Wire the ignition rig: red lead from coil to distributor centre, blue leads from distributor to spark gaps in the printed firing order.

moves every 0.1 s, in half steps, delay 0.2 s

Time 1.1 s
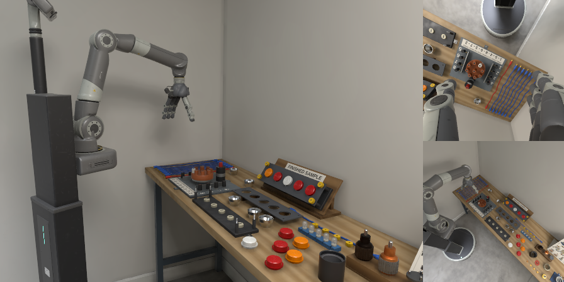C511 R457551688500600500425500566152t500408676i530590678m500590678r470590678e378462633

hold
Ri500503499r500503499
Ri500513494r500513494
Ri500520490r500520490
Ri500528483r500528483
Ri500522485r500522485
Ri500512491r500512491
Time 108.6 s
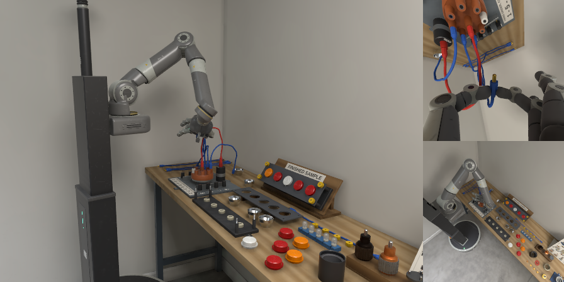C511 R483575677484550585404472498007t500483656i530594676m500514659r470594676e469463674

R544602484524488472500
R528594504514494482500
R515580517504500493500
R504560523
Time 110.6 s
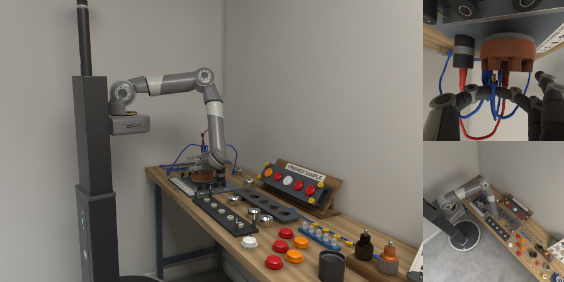C511 R495611677482531593402500481007t500483656i530594676m500514659r470594676e490503658

R502510498
R500508500
R499506504
R499504506
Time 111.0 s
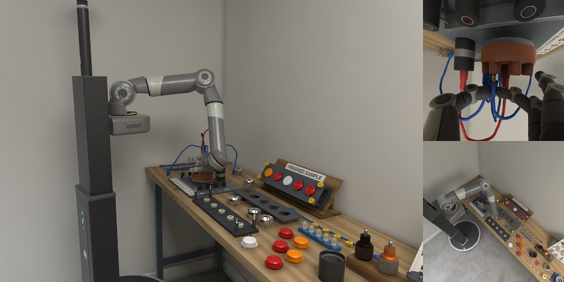C511 R496613677482531593402500481007t500483656i530594676m500514659r470594676e491505657

R498506508
R501504506
R501504496
R502506488
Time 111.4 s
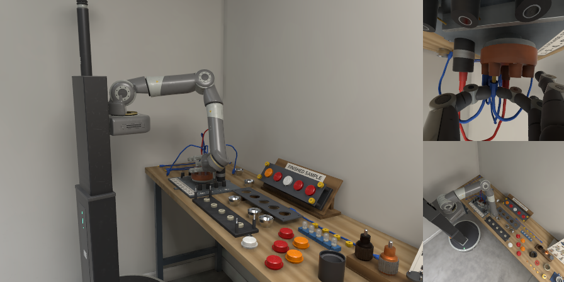C511 R495613678482531593402500481007t500484656i530594676m500514659r470594676e491505658

R503508484
R504510482
R504510482
R503510486
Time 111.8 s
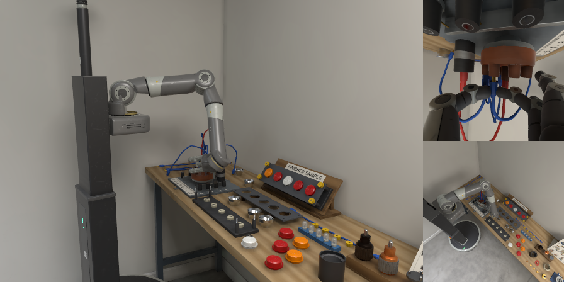C511 R496614676482531593402500481007t500483657i530594676m500514659r470594676e491506657

R504510491
R504512493
R503516495
R503518496
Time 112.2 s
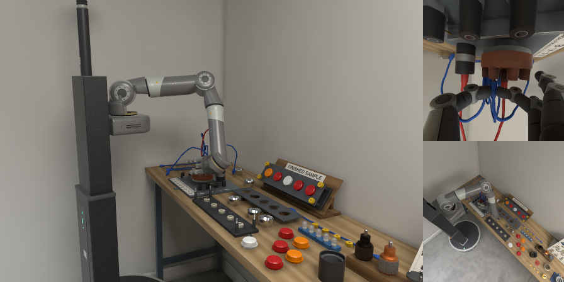C511 R496615674482531593402500481007t500484657i530594676m500514659r470594676e491508655

R501518496
R500522498
R500522498
hold
